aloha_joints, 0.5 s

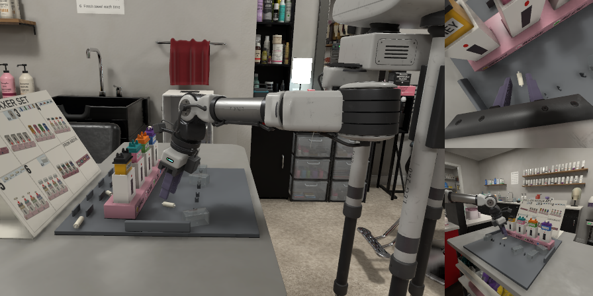R joints -79 97 93 124 95 66 -26, 692 86 54, 32 -13 -94, -36 -93 1, 30. Torso joints 580. Base. Camera 589 871 379, -3 -96 -26, -100 3 2
[-1.374, 1.685, 1.622, 2.170, 1.652, 1.146, -0.457, 0.27, 0.580, 0.000, 0.000, 0.000]

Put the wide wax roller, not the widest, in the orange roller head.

[-1.365, 1.655, 1.679, 2.167, 1.713, 1.118, -0.469, 0.00, 0.580, 0.000, 0.000, 0.000]
